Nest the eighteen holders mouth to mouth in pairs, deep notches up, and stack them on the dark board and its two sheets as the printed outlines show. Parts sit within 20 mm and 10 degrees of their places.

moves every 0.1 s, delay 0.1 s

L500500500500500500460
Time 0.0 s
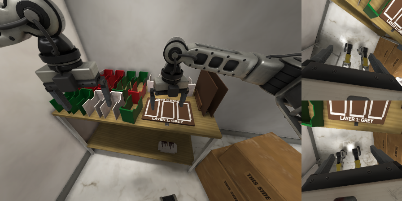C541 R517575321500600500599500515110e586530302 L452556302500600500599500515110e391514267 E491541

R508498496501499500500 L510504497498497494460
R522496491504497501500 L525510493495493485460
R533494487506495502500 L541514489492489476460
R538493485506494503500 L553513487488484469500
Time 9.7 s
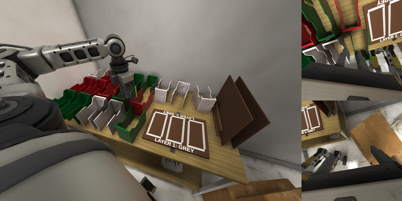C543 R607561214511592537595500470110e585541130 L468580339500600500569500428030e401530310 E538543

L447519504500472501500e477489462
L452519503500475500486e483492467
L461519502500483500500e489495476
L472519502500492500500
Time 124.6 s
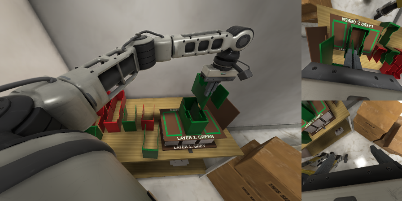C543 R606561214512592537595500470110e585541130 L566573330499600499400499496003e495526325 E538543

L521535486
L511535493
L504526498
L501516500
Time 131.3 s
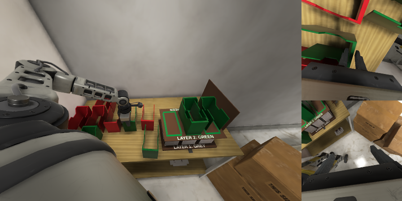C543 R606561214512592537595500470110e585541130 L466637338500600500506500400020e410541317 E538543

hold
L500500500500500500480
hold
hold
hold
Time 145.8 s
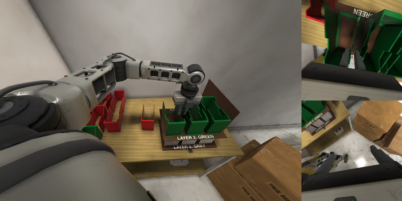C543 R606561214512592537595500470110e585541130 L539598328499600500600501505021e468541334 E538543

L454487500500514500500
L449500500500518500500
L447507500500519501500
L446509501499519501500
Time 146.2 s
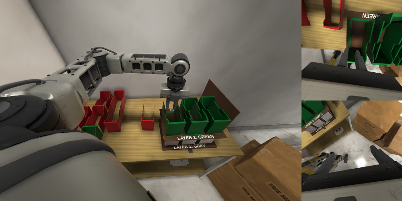C543 R606561214511592537596500470110e585541130 L518592328500600501599500483021e444538334 E538543

L446510500499519501500e446495485
L447511500500519500500
L449512500500520500500
L449513500500520501500
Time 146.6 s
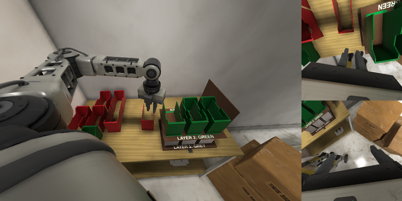C543 R606561214512592538596500470110e585541130 L495596328500600501590500456021e421537325 E538543

L448513501500519501500
L448513501500519500500
L449513500499519500500
L449514500500520501500
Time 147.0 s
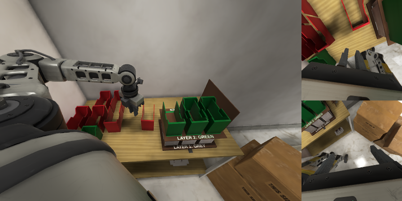C543 R606561214511592537596500470110e585541130 L476601329500600501576501434021e406534315 E538543

L448514500500520501500
L448513500500520500500
L448513501500519500500e480488462
L449513501500519500500
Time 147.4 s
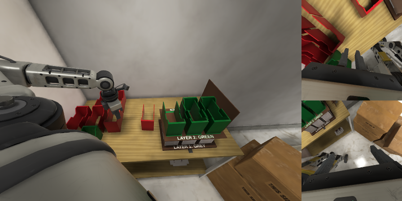C543 R606561214512592537595500470110e585541130 L453607329500600500553501415021e393527298 E538543

L449513501500520500500
L448513500500520500500
L449514500500520501500
L450516500500519501500e495494482
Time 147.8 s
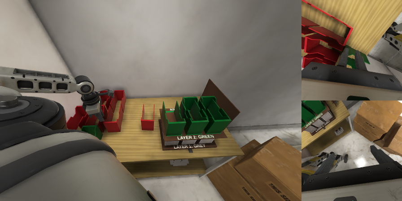C543 R606560214512592537595500470110e585541130 L428613329500600500524500403021e387520282 E538543

L456518500500515500500
L464518500500510500500
L478516500
L491512501500502500500
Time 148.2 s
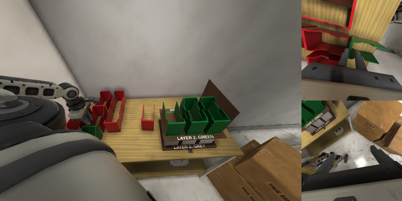C543 R606561214512592537595500470110e585541130 L411621329500600500505500400021e386520279 E538543

L498507500
L499503500
hold
L500501500
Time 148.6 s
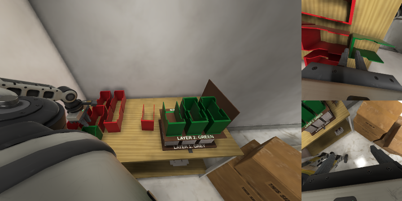C543 R606561214512592537595500470110e585541130 L409624329500600500504500400021e387521280 E538543

hold
L500500500
L500501500
L499510500
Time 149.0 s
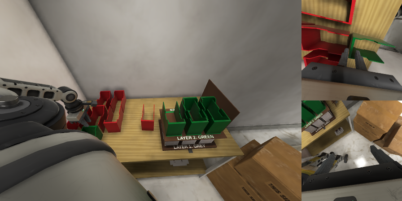C543 R606561214512592537595500470110e585541130 L409625329500600500504500400021e387521281 E538543

L499520500
L499524500
L499523500
L500517500
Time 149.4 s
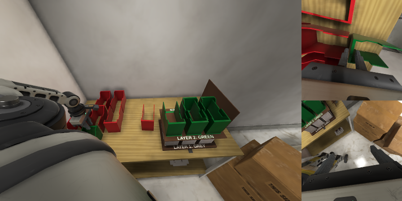C543 R606561214512592537595500470110e585541130 L409634329500600500504500400021e388524287 E538543

L500510500
L500505500
Le500504500
L500501500
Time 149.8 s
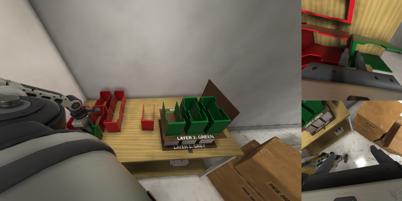C543 R606561214512592537595500470110e585541130 L409637329500600500504500400021e389525289 E538543

hold
L500500500
L500500500500500500479
hold
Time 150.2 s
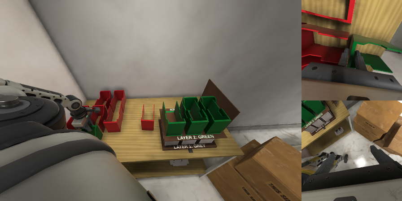C543 R606560214512592537595500470110e585541130 L409636329500600500504500400021e389525289 E538543

hold
hold
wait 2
L500486500
L500470500
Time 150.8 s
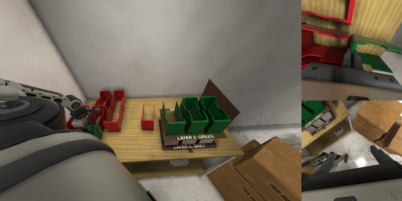C543 R606560214512592537595500470110e585541130 L409634329500600500504500400008e388524287 E538543

L500458500
L501452500e494487471
L501449500e495488470
L502450501e497490474
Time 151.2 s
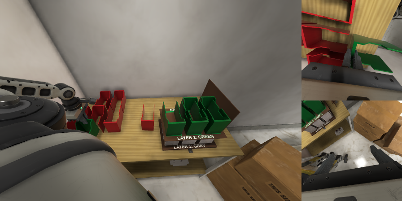C543 R606561214512592537595500470110e585541130 L409618329500600501504501400008e386519278 E538543

L511454503
L524459505
L537470508
L545480510499500500500
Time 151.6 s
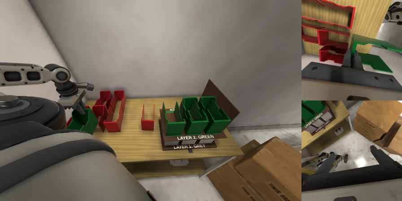C543 R606561214512592537595500470110e585541130 L416598331500600501504501400008e386516271 E538543

L549485511
L550486511
L550487510
L550486510
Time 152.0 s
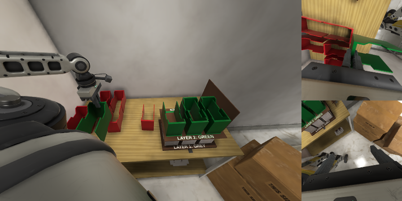C543 R606561214512592537595500470110e585541130 L440591336500600500504500400008e389520287 E538543

L550486510
L550486511
L549486511
L549486511500499500500
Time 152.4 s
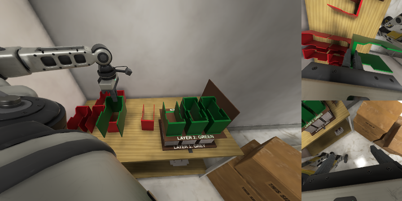C543 R606561214512592537595500470110e585541130 L461585340500600500504500400008e398528306 E538543

L550486510
L550486510e540517538
L550486510e545511535
L550486511
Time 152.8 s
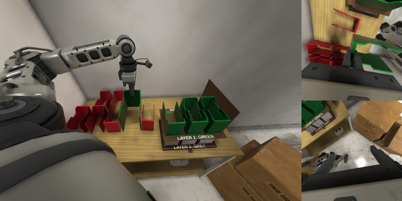C543 R606561214512592537595500470110e585541130 L480580344499600500505500400008e411535319 E538543

L550486511
L550486510
L549486510
L549486510e548492514
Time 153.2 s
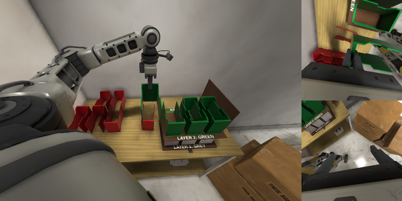C543 R606561214512592537595500470110e585541130 L505573349499600500505500400008e438538332 E538543

L550487510e547486510
L549488510e547482507
L544493509e542484503
Re500502499 L536499508e535490501
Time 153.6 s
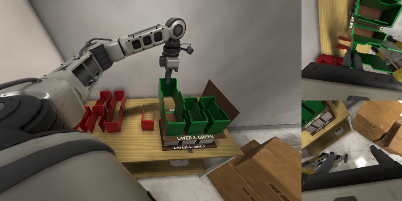C543 R606561214512592537595500470110e585541130 L525569353499600500505500400008e458531335 E538543

L522504505
L509507502
L502505501
L500504500
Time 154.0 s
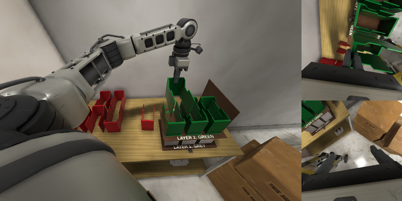C543 R606561214512592537595500470110e585541130 L531571355499600500505500400008e464531335 E538543

L501501500
hold
hold
hold
L499503500499499499500
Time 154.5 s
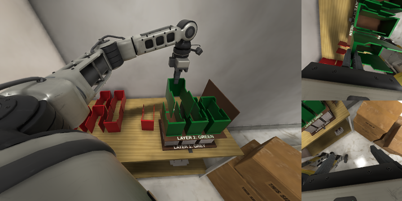C543 R606561214512592537595500470110e585541130 L532571355499600500505500400008e464531335 E538543

L499509500498499499500
L499518500
L499525500
L500531500
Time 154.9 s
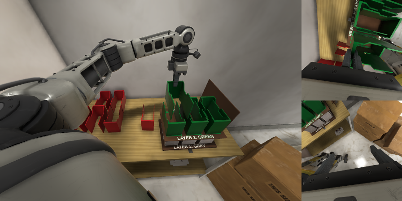C543 R606561214512592537595500470110e585541130 L531577355500600498506498400008e463533335 E538543

L500536500
L500538499
L500537500
L500534500
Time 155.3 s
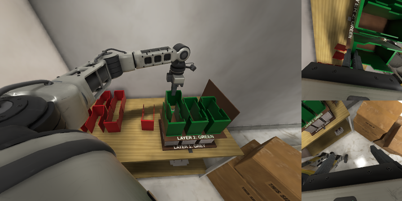C543 R606561214512592537595500470110e585541130 L531592355500600498506498400008e462540335 E538543

L500530500e499510498
L500521499
L500512499
L500505500
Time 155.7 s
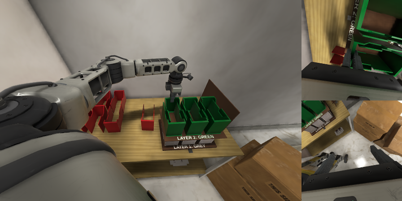C543 R606561214512592537595500470110e585541130 L531604355500600499506499400008e462545334 E538543

L500503500500500500511
hold
hold
hold
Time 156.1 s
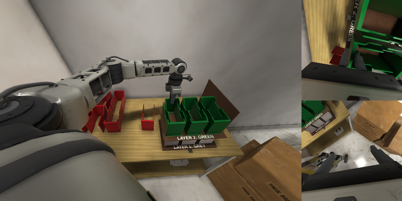C543 R606561214512592537595500470110e585541130 L531605355500600499506499400019e462546334 E538543

hold
hold
L500484500
L497469501500501499505
L486465503499502498500
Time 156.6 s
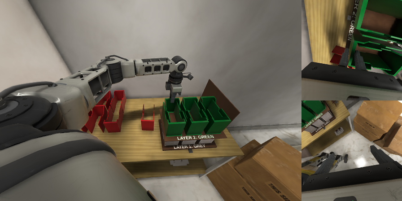C543 R606561214512592537595500470110e585541130 L531598355501600499505499400022e461543334 E538543

L472471504498504497500
L460483506497507496500
L454494506497510494500
L451501507496510494500
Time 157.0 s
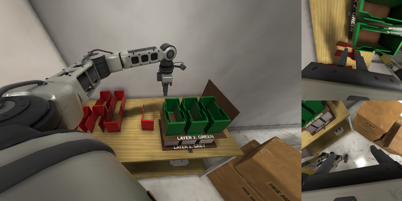C543 R606561214512592537596500470110e585541130 L518590357506600495497495400024e450541334 E538543

L451502507496510494500e453494488
L451501507496511493500
L451501507496511493500
L451501507497510493500
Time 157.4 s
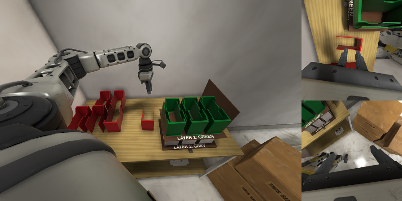C543 R606560214512592537595500470110e585541130 L494590360516598487479491403024e425538328 E538543

L451501507498510493500
L451501507498510493500
L452501507498510492500
L453501507498510493500
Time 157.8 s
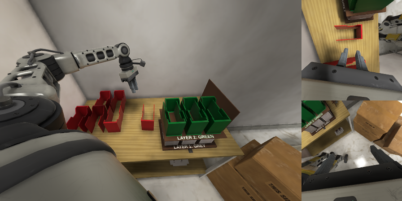C543 R606560214512592538595500470110e585541130 L475591363523596482465491407024e414537321 E538543

L455501507498509493500
L464501505498508494500
L474501503499506496500
L486500502
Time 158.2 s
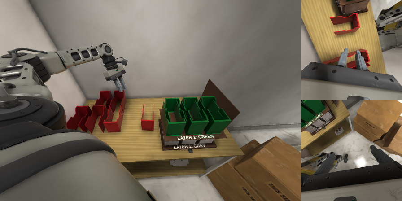C543 R606560214512592537595500470110e585541130 L457591365530592476452493412024e407534315 E538543

hold
hold
hold
hold
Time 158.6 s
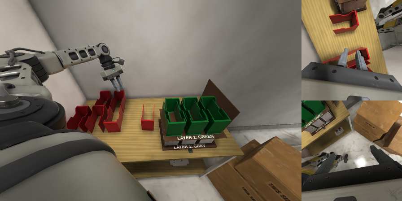C543 R606560214512592537595500470110e585541130 L456591366530592476452493413024e407534315 E538543

B500500499
B500500494
B500500485
B500500474
R500500499 L501500500 B500500463
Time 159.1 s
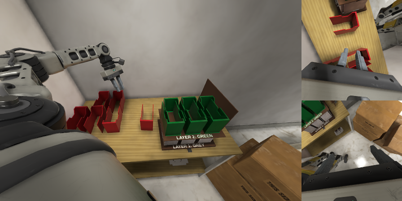C543 R606560214512592537595500470110e585541130 L456591366530592476452493413024e407534315 E538543

B500500453
L501500500 B500500445
B500500437
L501500500 B500500431
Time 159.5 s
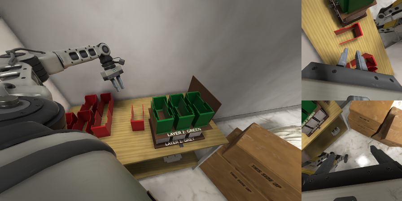C543 R606560214512592537595500470110e583541128 L456591366530592476452492413024e409534317 E538543

R500500499 B500500426
B500500423
B500500421
B500500421
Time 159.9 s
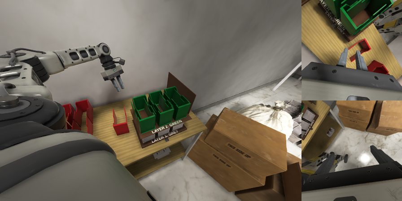C543 R606560214512592538595500470110e585541130 L456591366530592475452492413024e407534315 E538543

B500500422
B500500425
B500500429
B500500435
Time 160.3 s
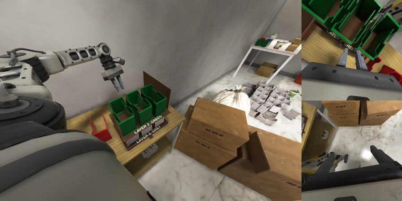C543 R606560214512592538595500470110e585541130 L456591366530592475452492413024e407534315 E538543

B500500443
B500500451
R500500501 L499500500 B500500460
B500500470
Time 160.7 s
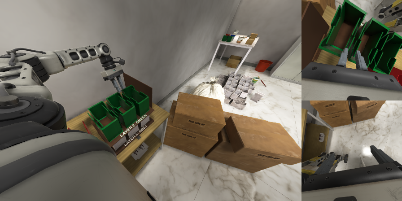C543 R606560214512592538595500470110e584541129 L456591366530592475452492413024e408534316 E538543

B500500481
L499500500
R500500501 L498500500 B507500499
B520500501
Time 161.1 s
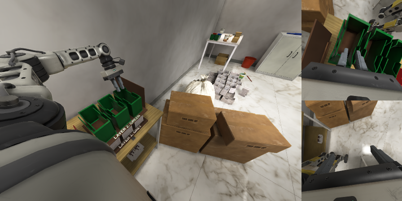C543 R606560214512592538595500470110e585541130 L456591366530592476452492413024e407534315 E538543

B534500500
B546500500
B555500500
B559500500
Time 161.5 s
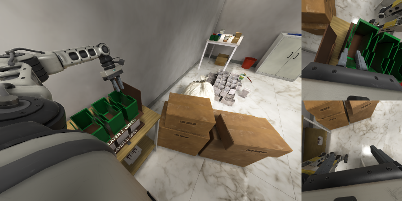C543 R606560214512592538595500470110e585541130 L456591366530592476452493413024e407534315 E538543

B559500500
B554500500
B545500500
B533500500
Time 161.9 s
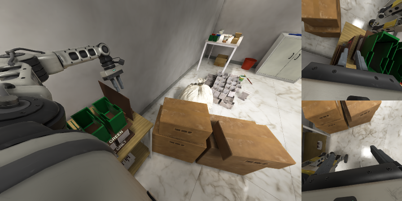C543 R606560214511592537596500470110e585541130 L456591366530592475452492413024e406534315 E538543

B518500500
hold
L499499498
hold
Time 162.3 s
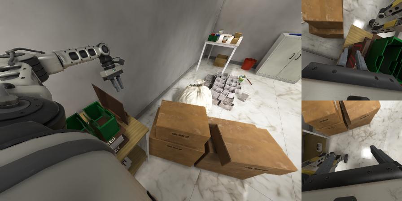C543 R606560214511592537596500470110e585541130 L456591366530592475452492413024e406534315 E538543

hold
hold
hold
hold
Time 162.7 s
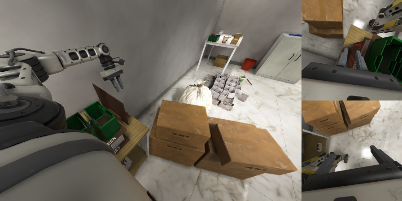C543 R606560214512592537595500470110e585541130 L456591366530592476452493413024e407534315 E538543

L486499502500503497500
L472499504499506494500
L460499505499508492500
L456499506499509492500
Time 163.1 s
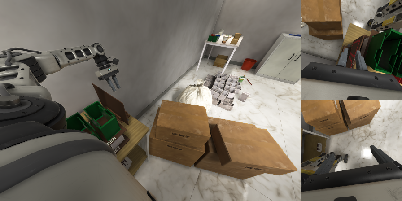C543 R606560214512592537595500470110e585541130 L448591367534590473447495416024e406534314 E538543

L459501506500508494500
L468504505500505495500
L480506503
L490507501500501500500
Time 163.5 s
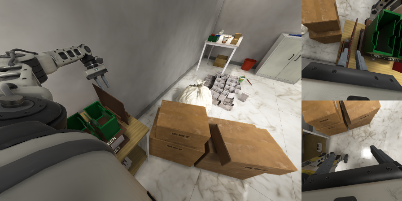C543 R606560214512592537595500470110e585541130 L431592369540586469439500421024e406535315 E538543

L496505500
L498503501
hold
hold
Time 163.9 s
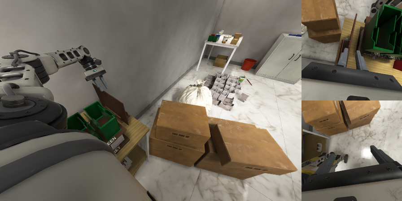C543 R606560214512592537595500470110e585541130 L430594369539587469438500421024e407535315 E538543

hold
L503508502
L505517504
L503523503
L501523501
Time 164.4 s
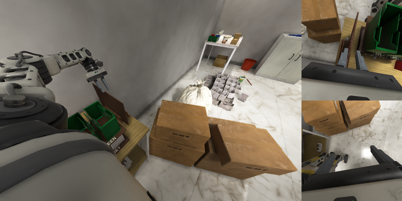C543 R606560214512592537595500470110e585541130 L431598370539587469438499421024e409538317 E538543

L500517500
L500510500
L500506500
L500503500
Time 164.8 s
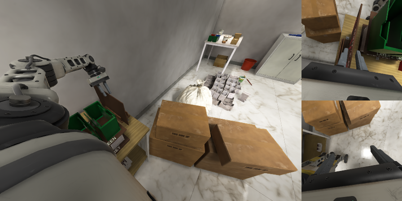C543 R606560214512592537595500470110e585541130 L431605370539587469438499421024e410539318 E538543

hold
hold
L500500500500501500476
hold
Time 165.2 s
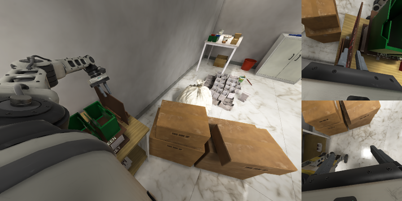C543 R606560214512592537595500470110e585541130 L431605370539587469438499422015e410540318 E538543

hold
hold
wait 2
L500490500
L500479500
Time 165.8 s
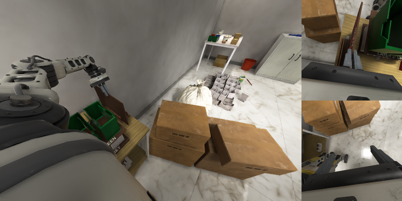C543 R606560214512592537595500470110e585541130 L432605370539587468438499422005e410540318 E538543

L499468500
L501462499
L505456497501499499500
L512454495502499499500
